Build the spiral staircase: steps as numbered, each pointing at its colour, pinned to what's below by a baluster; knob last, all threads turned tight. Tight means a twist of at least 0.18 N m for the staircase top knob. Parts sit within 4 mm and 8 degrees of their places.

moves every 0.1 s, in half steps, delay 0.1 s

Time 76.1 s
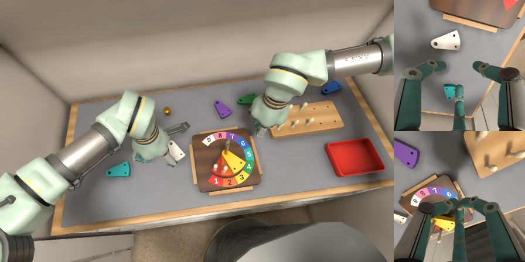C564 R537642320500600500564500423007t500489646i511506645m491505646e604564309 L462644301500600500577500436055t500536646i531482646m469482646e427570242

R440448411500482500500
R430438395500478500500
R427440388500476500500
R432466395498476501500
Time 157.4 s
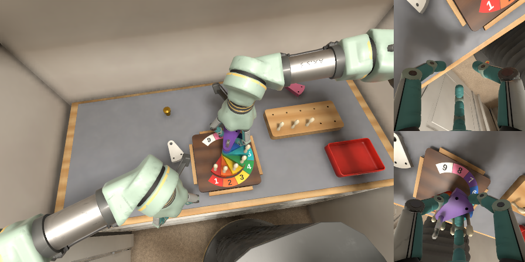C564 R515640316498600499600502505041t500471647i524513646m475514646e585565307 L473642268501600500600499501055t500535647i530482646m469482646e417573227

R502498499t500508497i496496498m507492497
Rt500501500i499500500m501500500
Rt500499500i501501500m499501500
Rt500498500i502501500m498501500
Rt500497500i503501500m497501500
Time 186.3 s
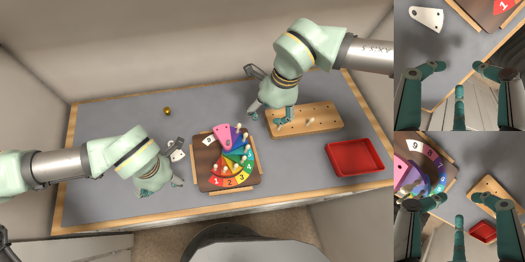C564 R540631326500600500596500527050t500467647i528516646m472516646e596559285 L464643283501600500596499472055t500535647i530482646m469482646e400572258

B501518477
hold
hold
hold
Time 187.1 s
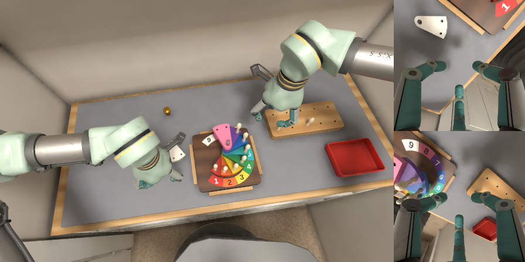C564 R542631325500600500598500522050t500467647i528516646m472516646e595559279 L463642287500600500594500467055t500535647i530482646m469482646e397572268

hold
hold
R524504500t500509500i494496500m506497500
R546512505t500512500i490494500m510495500
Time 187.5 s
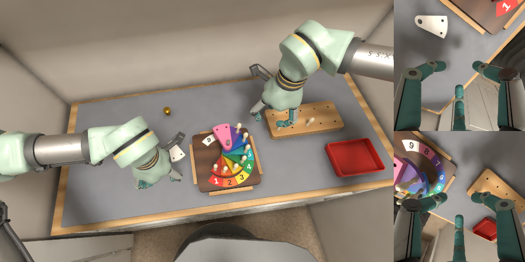C564 R542631325500600500598500522049t500467647i528516646m472516646e595559279 L463642287500600500594500467055t500535647i530482646m469482646e397572268

R580526512500498500500t500512500m510495501
R609536516t500503499i497498499m503498499
R630544520t500507498i492495497m508495497
R640546522500498500500t500502500i499499500m502499500
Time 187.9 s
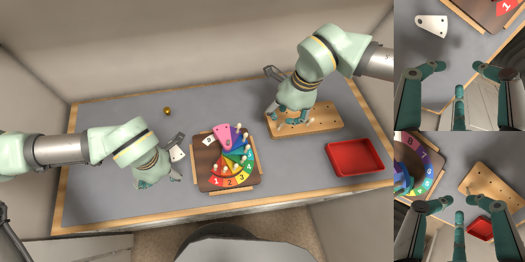C564 R554635327500600500597500522028t500478646i520511646m481511646e601561278 L463642287500600500594500467055t500535647i530482646m469482646e397572268

R639544520t500506498i493496498m507496498
R627542519t500509496i490494495m511494495
R603534514502498499500t500500501i501501500m500500501
R575524510t500495503i504503503m495503503
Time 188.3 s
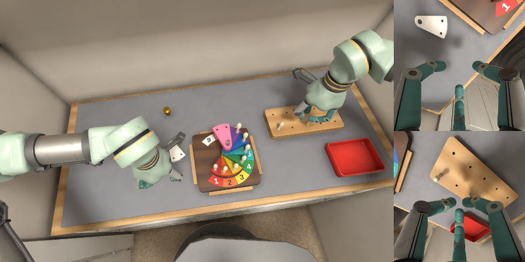C564 R576643331500600500597500523009t500487643i511506643m490506643e613566274 L464642287500600500594500467055t500535647i530482646m469482646e397572268

R544512504t500493503m493504504
hold
hold
hold
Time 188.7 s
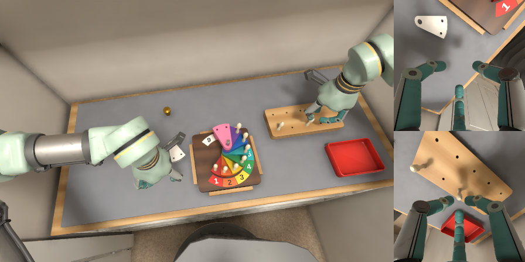C564 R583645332500600500597500524023t500480647i517510647m483510647e617569272 L464642287500600500594500467055t500535647i530482646m469482646e397572268

hold
R497514499
R496528500498498501500
R496542500
R497540499
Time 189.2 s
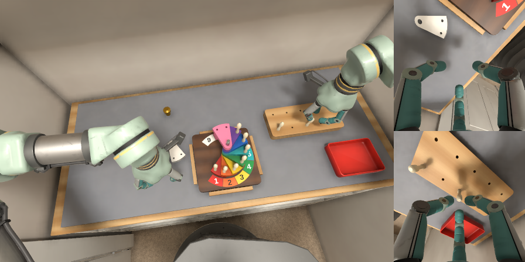C564 R583647332500600500597500524023t500480647i517510647m483510647e617570272 L464642287500600500594500467055t500535647i530482646m469482646e397572268

R499530498500500500500
hold
hold
hold
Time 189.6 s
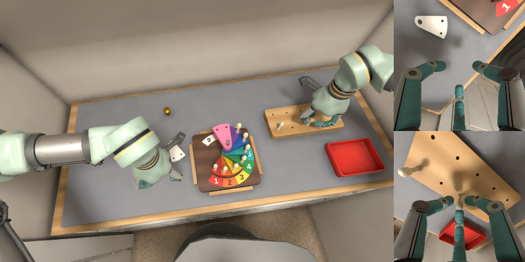C564 R583653332500600499597500524023t500480647i517510647m483510647e617573273 L464642287500600500594500467055t500535647i530482646m469482646e397572268

hold
Rt500505500i496497500m504497500
hold
Rt500505500i496497500m505497500
Rt500505500i495497500m505497500
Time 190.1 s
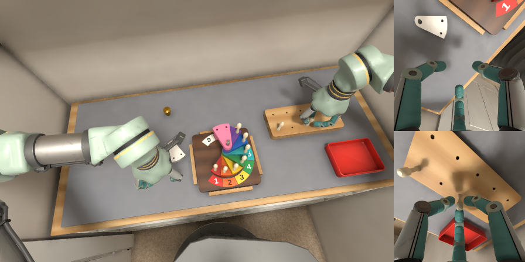C564 R583653332500600500597500524017t500483647i515508647m486508647e617574273 L464642287500600500594500467055t500535647i530482646m469482646e397572268

Rt500505500i495498500m505498500
Rt500505500i495498500m505497500
Rt500502499i496498498m504498498
Rt500507496i490494493m510494493
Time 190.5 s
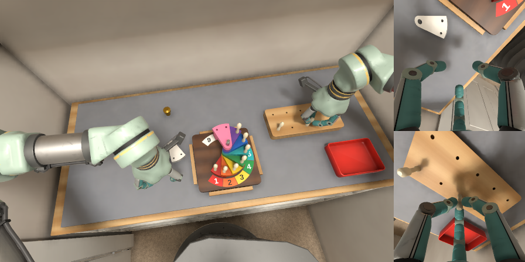C564 R583653332500600500597500524009t500488647i511507648m489506648e617574273 L464642287500600500594500467055t500535647i530482646m469482646e397572268

Rt500511493i484490489m516491489
Rt500512493i484491489m517491489
Rm516491490
hold
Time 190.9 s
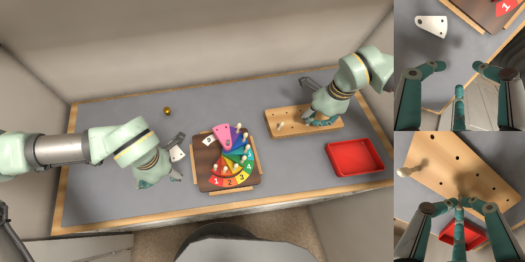C564 R583653332500600499597500524007t500489646i510506646m490505646e617574273 L464642287500600500594500467055t500535647i530482646m469482646e397572268

hold
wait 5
R500484496
R500464496
R498440496
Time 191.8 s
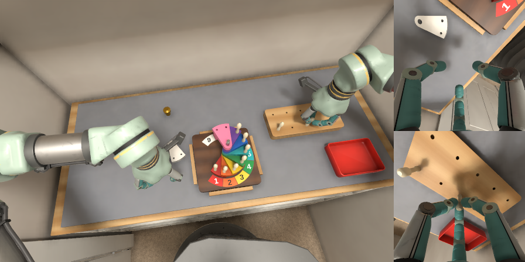C564 R583653332500600499597500524007t500489646i510506646m490505646e617573273 L464642287500600500594500467055t500535647i530482646m469482646e397572268

R499424498
R479416497500504500500
R444412497500510500500
R403412496500518500500
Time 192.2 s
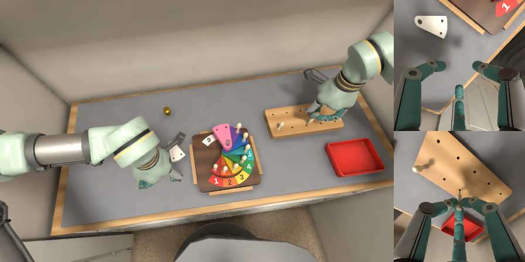C564 R582643332500600500597500524007t500489646i510506646m490505646e617568272 L464642287500600500594500467055t500535647i530482646m469482646e397572268

R370414495500524500500
R351418496500528500500
R341422493500530500500
R338422492500530500500
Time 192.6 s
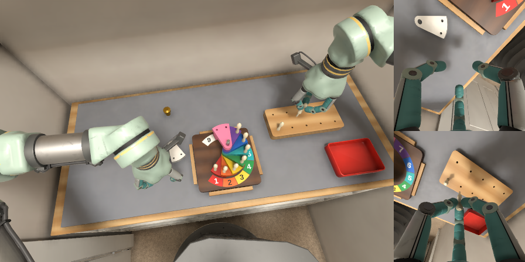C564 R565630332500600500599500513007t500489646i510506646m490505646e606560275 L464642287500600500594500467055t500535647i530482646m469482646e397572268

R339424490500530500500
R339428484500528500500
R340434472500526500500
R347454453500522500500
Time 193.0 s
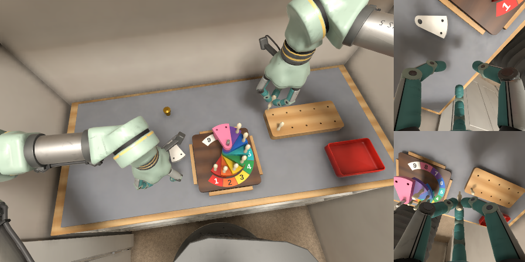C564 R539618331500600500600500496007t500489646i510506646m490505646e587553279 L463642287500600500594500467055t500535647i530482646m469482646e397572268

R362480429
R394510423501508502500
R435536440
R470540463e489516509
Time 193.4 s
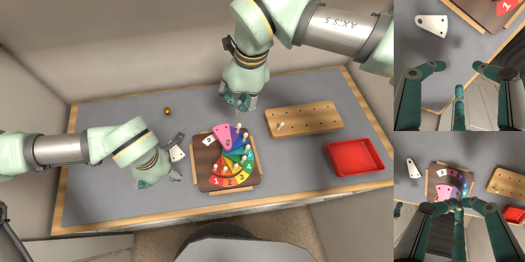C564 R515613323501600500599499487007t500489646i510506646m490505646e572550280 L463642287500600500594500467055t500535647i530482646m469482646e397572268

R491530484
hold
hold
hold
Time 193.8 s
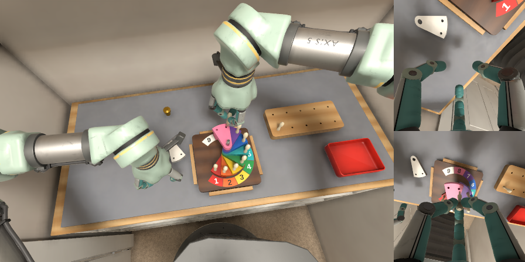C564 R511618319500600500599500486007t500489646i510506646m490505646e571551281 L464642287500600500594500467055t500535647i530482646m469482646e397572268

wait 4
R504498498
hold
hold
hold
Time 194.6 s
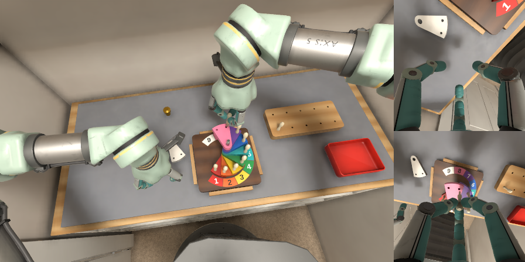C564 R511619319500600500599500486007t500489646i510506646m490505646e571552281 L463642287500600500594500467055t500535647i530482646m469482646e397572268

R500502500497500499500
R499504503
R498508505496500500500
R498508505
R499510503497500499500i485491491m516492490
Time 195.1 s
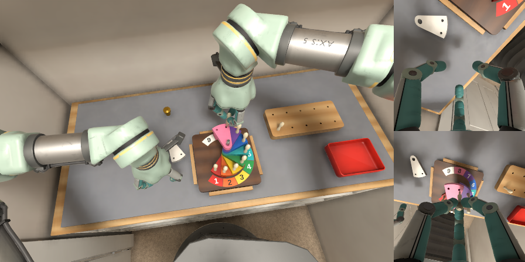C564 R511619319500600498599500486007t500489646i510506646m490505646e570552281 L463642287500600500594500467055t500535647i530482646m469482646e397572268

R502510499
R503512497
R507512497
R509510496
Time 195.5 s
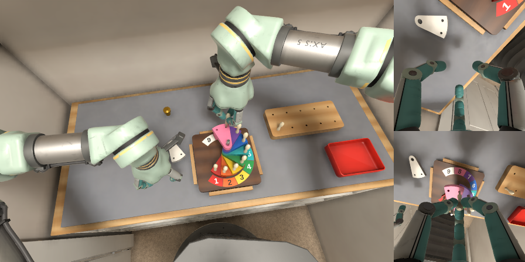C564 R511621320501600497599499486007t500489646i510506646m491505646e569554282 L463642287500600500594500467055t500535647i530482646m469482646e397572268

R512508497
R509508496
R507510497
R505512496
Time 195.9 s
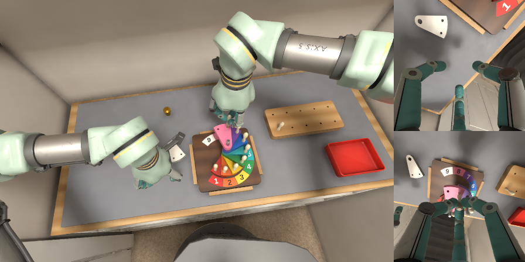C564 R512623320501600497599499486007t500489646i511506646m491505646e570555282 L463642287500600500594500467055t500535647i530482646m469482646e397572268

R503512497
R503512497
R503510497
hold
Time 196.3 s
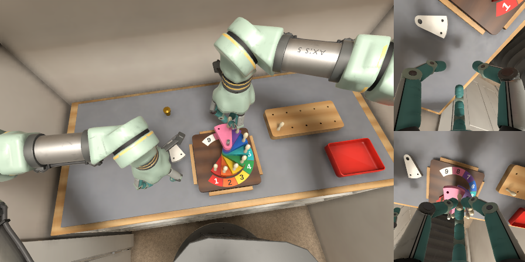C564 R512626319501600497599499486007t500489646i511506646m491505646e571556283 L463642287500600500594500467055t500535647i530482646m469482646e397572268

hold
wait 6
Rt500506497i492495495m508495495
Rt500501500i499500500m501500500
Rt500499500i501501500m499501500
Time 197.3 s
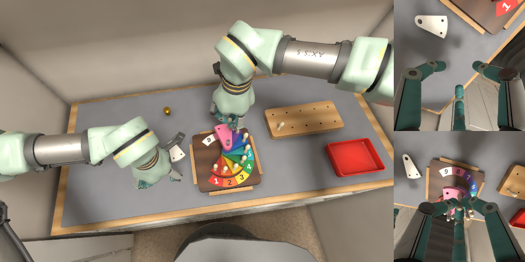C564 R512627319501600497599499486009t500488646i512506647m490506647e571556283 L463642287500600500594500467055t500535647i530482646m469482646e397572268

Rt500497500i502501500m498501500
Rt500496499i503501499m497502499
Rt500494500i505503500m494503500
hold
hold
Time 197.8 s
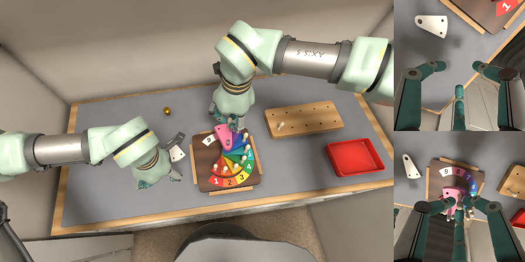C564 R512627319501600497599499486018t500483646i515508646m486508646e571556283 L463642287500600500594500467055t500535647i530482646m469482646e397572268

hold
Rt500499500
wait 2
R501486497 L503504507500512500500
R501466497 L508514523500530500500
R508446498 L514530546500558500500
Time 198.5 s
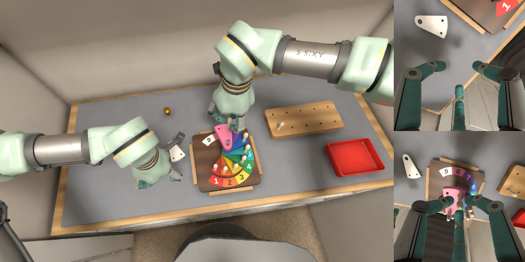C564 R512626319501600497599499486024t500480646i517510647m483510647e571556283 L463642287500600500594500466055t500535647i530482646m469482646e397572268

R522434501 L523546569501586502500
R549456506503500501500 L525558583501606502500
R576500513 L528562591501614502500
R598544517503500501500 L525556583500606500500
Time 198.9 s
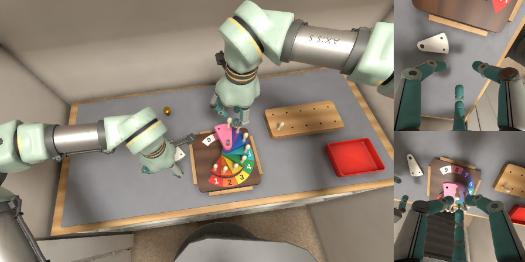C564 R515618320500600498599499486024t500480646i517510647m483510647e572552281 L466649296500600500573500432055t500535647i530482646m469482646e402574273

R600568518503500501500 L521544565500586500500
R590566514 L514530544502558499500
R568554509 L507514521502532499500
R544534504502500499500
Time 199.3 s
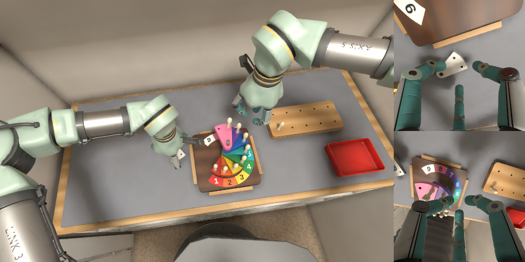C564 R530626323500600499599500486024t500480646i517510647m483510647e585556281 L470657308500600499531499405055t500535647i530482646m469482646e409577279

L500498500
R511506499
hold
hold
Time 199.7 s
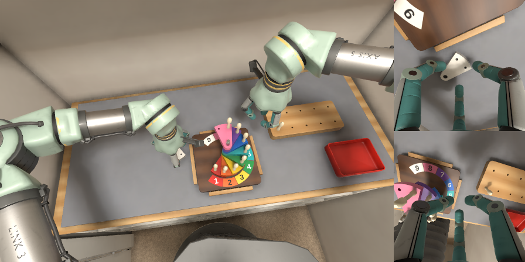C564 R535631324500600500599500486024t500480646i517510647m483510647e589558281 L470658309500600500525500403055t500535647i530482646m469482646e410577280

hold
L501514497
R501496497 L502532499
L500546500
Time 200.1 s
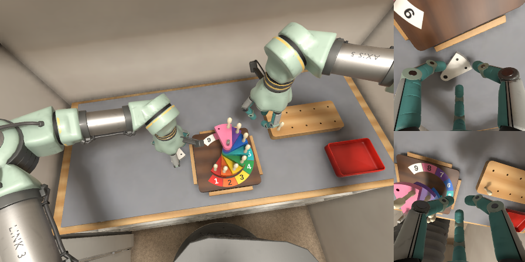C564 R535631324500600500599500486024t500480646i517510647m483510647e590558281 L470659310500600500525500403055t500535647i530482646m469482646e410577280

L500546500
L501532497
hold
L501504497
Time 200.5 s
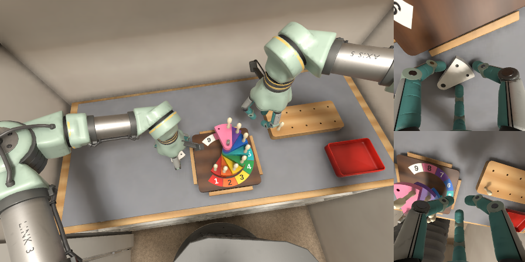C564 R535631324500600500599500486024t500480646i517510647m483510647e590558281 L470666310500600499525500403055t500535647i530482646m469482646e410582281

hold
hold
R518508501 Lt500495500i496502500m504502500
R537520505500502500500
R564538510 Lt500495500i497502500
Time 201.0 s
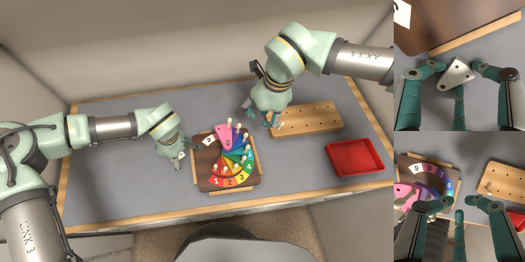C564 R535631324500600500599500486024t500480646i517510647m483510647e590558281 L469667310500600500525500403054t500534647i530482646m470482646e410582281

R584550515501504502500 Lt500495500i497502500m503502500
R596556518501504502500 Lt500495500i497502501m503502501
R595554516 Lt500500499i501500500m503502500
R578546513502504499500 Lt500497499i497502499
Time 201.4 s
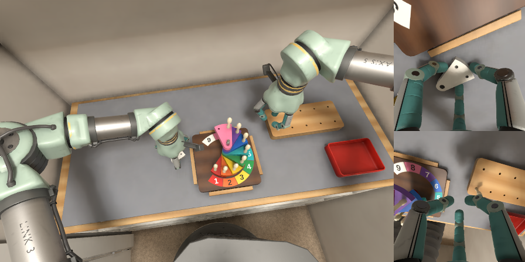C564 R547638326500600500599500484024t500480646i517510647m483510647e598563280 L469667310500600500525500403045t500529647i527484647m473484647e410582281

R557532509 L501494497t500492497i490506496m509505496
R533518505 L504472498500494500500t500487496i484509494m514508494
L506448499500482500500t500487495i482510493m516509493
R506500499500500500500 L518432501503452501500m515508494
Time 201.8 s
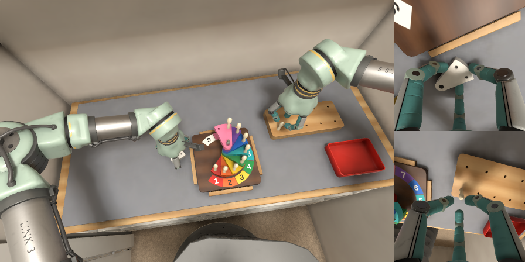C564 R557645329500600500598500483024t500480646i517510647m483510647e605567278 L470666310500600500526500403042t500527646i526485646m475486646e410582281

L529428500501420502500
R501498497 L538432500500396500500
L541438503500384500500
L541444503500380500500
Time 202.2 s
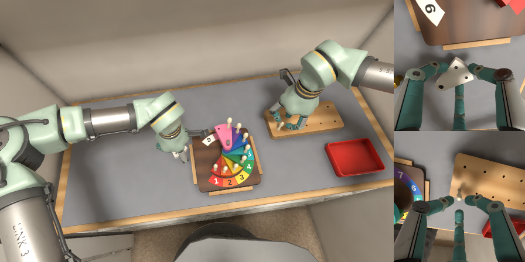C564 R558645329500600500598500483024t500480646i517510647m483510647e605567278 L473655310500600500557500418041t500526646i526485646m475486646e412577281

L541446503502380499500
L541446503502380499500
L541444503502380499500
L541444503500378500500
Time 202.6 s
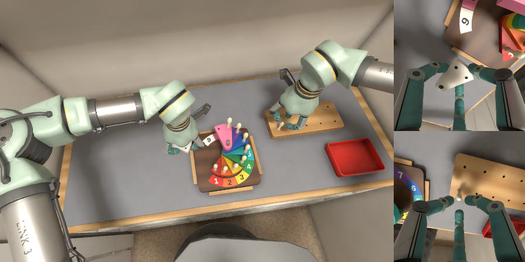C564 R558645329500600500598500483024t500480646i517510647m483510647e605567278 L480647311500600500596500470041t500526646i526485646m475486646e416575283

L541446503500378500500
L543446502500378500500t500489496m516507494
L543446502502380499500
L541446503502380499500
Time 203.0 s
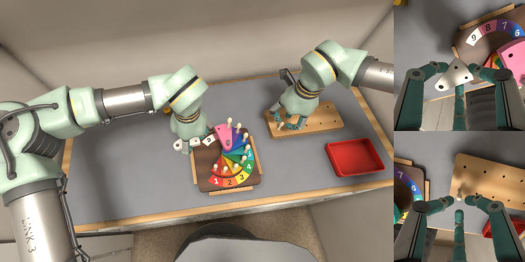C564 R558645329500600500598500483024t500480646i517510647m483510647e605567278 L486639312500600500593500536041t500526646i526485646m475486646e422573285

L541446503502380499500
L541446503500378500500
L541446503500378500500
L541446503502378499500
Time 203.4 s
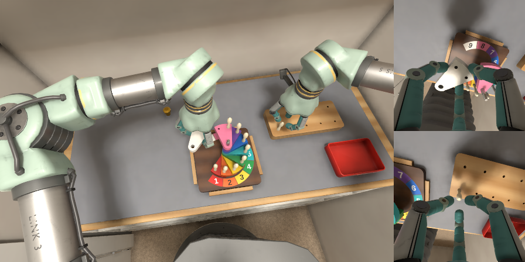C564 R558645329500600500598500483024t500480646i517510647m483510647e605567278 L493630313500600501551500586041t500526646i526485646m476486646e428571287

L541446503502380499500
L540452501502382499500
L538462502502390499500
L529490500500414500500
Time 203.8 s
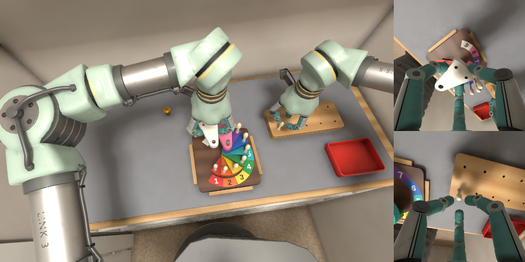C564 R558645329500600500598500483024t500480646i517510647m483510647e605567278 L500622314499600501487499599041t500526646i526485646m476486646e434568289

L518512501500444500500i482509492m516506493
L508520498500470500500
hold
hold
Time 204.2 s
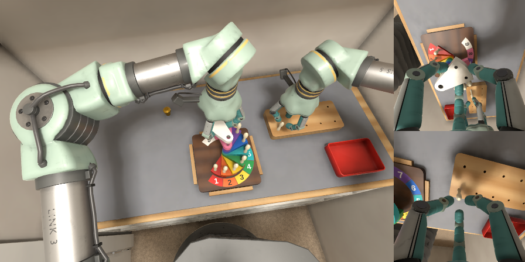C564 R558645329500600500598500483024t500480646i517510647m483510647e605567278 L504622314499600501450499587041t500526646i526485646m476485646e438570290

hold
L499498498
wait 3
R497498497 L497498497
hold
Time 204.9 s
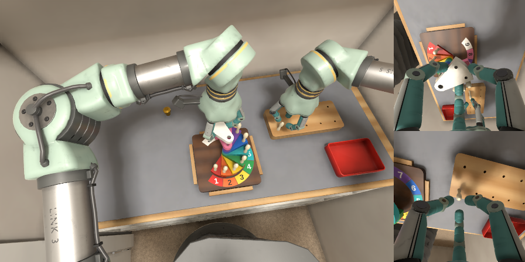C564 R558645329500600500598500483024t500480646i517510647m483510647e605567278 L504623314499600501448499586041t500526646i526485646m476485646e438570290

hold
hold
L499498498
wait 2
R499498498 L499500498
R499502498 L501504497500498500500
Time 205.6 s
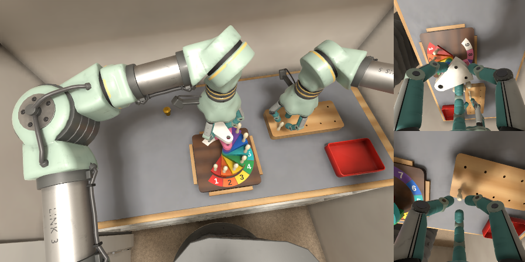C564 R558645329500600500598500483024t500480646i517510647m483510647e605567279 L503623314499600501448499586041t500526646i526485646m476485646e438570290

R499508498 L502506499498496501500
R499510498 L502508499498494501500t501490496m515506494
R499512498 L500508500
R499512498 L499510498
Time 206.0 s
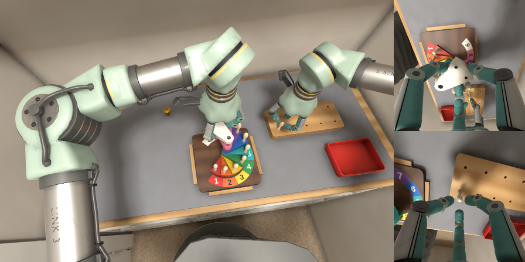C564 R558647329500600500598500483024t500480646i517510647m483510647e605568279 L504624315499600500447499585041t500526646i526485646m476485646e438571291

R499512498 L499512498
R498512496 L499512498
R499510498 L499512498
R501510497 L499512498
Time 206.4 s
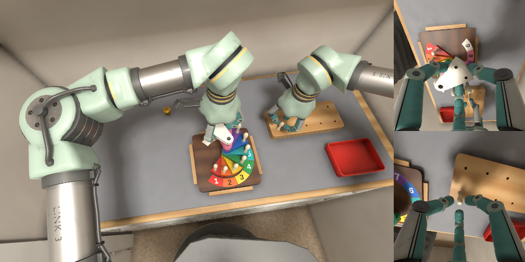C564 R558649329500600500598500483024t500480646i517510647m483510647e604570279 L504627315499600500446499584041t500526646i526485646m476485646e438572291

R501510497 L499512498
R501510497 L498512496
R498512496 L498510496t501490497i481508492
R498512496 L498510496
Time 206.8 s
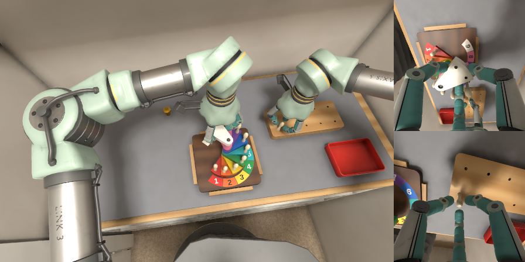C564 R558651329500600500598500483024t500480646i517510647m483510647e605571280 L504629315499600500446499584041t500526646i526485646m476485646e438574291

R498510496 L501508497
L501506497
hold
hold
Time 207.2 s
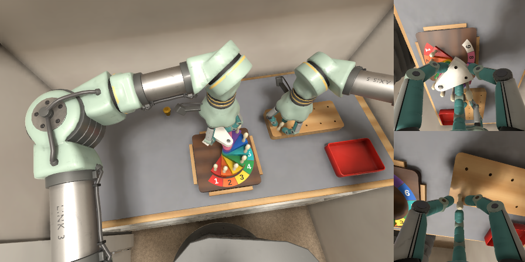C564 R558653329500600500598500483024t500480646i517510647m483510647e605572280 L504631315499600500446500584041t500526646i526484646m476485646e438575291

hold
hold
L499504498
L499512498
hold
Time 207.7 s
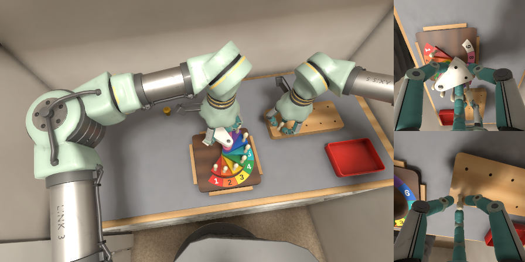C564 R558653329500600500598500483024t500480646i517510647m483510647e605572280 L504631315499600500446499584041t500526646i526484646m476485646e438575291

hold
hold
Lt501491497m515505494
hold
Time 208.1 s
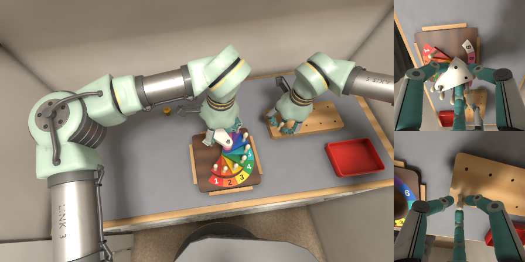C564 R558653329500600500598500483024t500480646i517510647m483510647e605572280 L504633315499600500446499584041t500526646i526484646m476485646e438577292

hold
Rt500504500i495497500m505497500 Lt500495499i490505497m508503498
Lt500499500i499500500m501500500
Rt500504501i495497500m505497500 Lt500501500i501499500m499499500
Rt500504500i495497499m505497499 Lt500503500i502499500m498499500
